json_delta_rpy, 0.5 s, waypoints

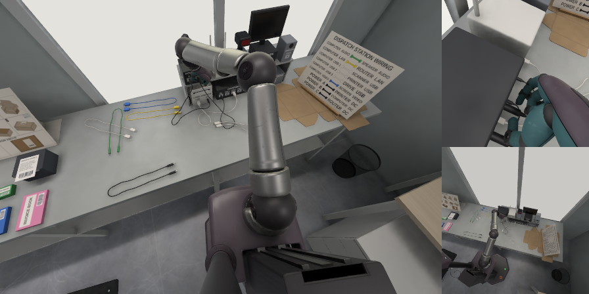R 723 182 186, 22 35 -91, 23 -92 -30, 12, tips 17 28 107, 17 66 108, 7 44 68, -10 41 59, -22 41 54. Base. Head -6 61. Camera 9 147 753, 48 -6 -87, -11 -99 0

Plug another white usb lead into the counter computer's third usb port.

{"arm": {"position": {"x": -54.5, "y": -19.6, "z": 41.2}, "rotation": {"roll": -0.3, "pitch": -1.5, "yaw": 5.0}, "grip": 0.11, "thumb": {"thumb_x": 0.1, "thumb_y": 1.2, "thumb_z": -1.1}, "index": {"index_x": -0.2, "index_y": -0.5, "index_z": -0.3}, "middle": {"middle_x": 0.0, "middle_y": 0.0, "middle_z": 6.3}, "ring": {"ring_x": 0.0, "ring_y": -1.0, "ring_z": 5.8}, "little": {"little_x": 0.5, "little_y": -1.8, "little_z": 5.4}}, "base": {"forward": 0.2, "left": -0.5, "turn_left": 0.0}}
